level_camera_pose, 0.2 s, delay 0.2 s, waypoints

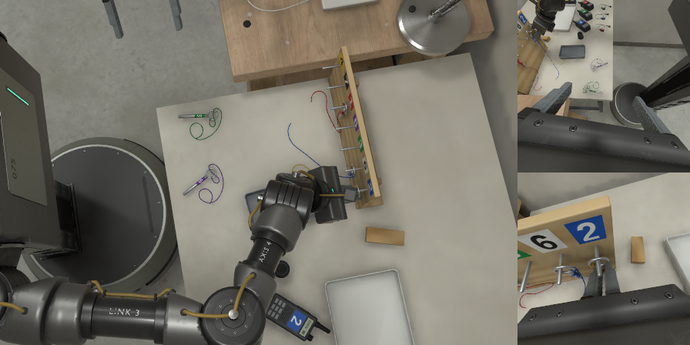R 211 1234 184, 70 70 12, 17 -1 -98, 7. L -210 1060 487, 16 68 -72, -99 16 -7, 110. Camera 2141, 0 98 18, 100 0 0
R553809296570570512517499402007 L447765372516568428401516493110

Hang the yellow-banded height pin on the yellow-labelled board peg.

R544806296570570513518500402000
